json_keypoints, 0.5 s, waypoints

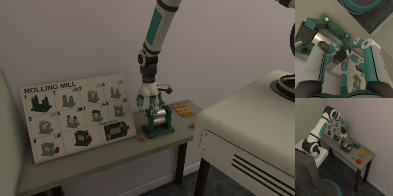R 577 -49 930, -10 3 -99, 50 87 -2, 46, tips 0 -26 146, 35 -11 147, 16 22 147, -23 32 147, -41 -13 147. Base. Camera 45 405 1364, 68 -57 -46, -64 -77 0
{"arm": {"points": [588.2, -52.9, 1049.2, 560.2, -77.4, 930.5, 592.9, -20.5, 929.2], "thumb": [0.0, -25.9, 146.5], "index": [34.9, -11.3, 146.5], "middle": [15.7, 22.5, 146.6], "ring": [-22.9, 31.6, 146.6], "little": [-41.3, -13.3, 146.9]}, "base": [0.0, 0.0, 0.000]}

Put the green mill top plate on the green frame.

{"arm": {"points": [587.9, -53.0, 1067.1, 560.4, -76.8, 948.3, 592.2, -21.3, 947.1], "thumb": [0.0, -24.4, 146.9], "index": [34.8, -11.2, 146.6], "middle": [15.4, 21.5, 146.9], "ring": [-22.3, 31.7, 146.6], "little": [-41.2, -13.0, 146.8]}, "base": [-0.1, -0.1, 0.000]}
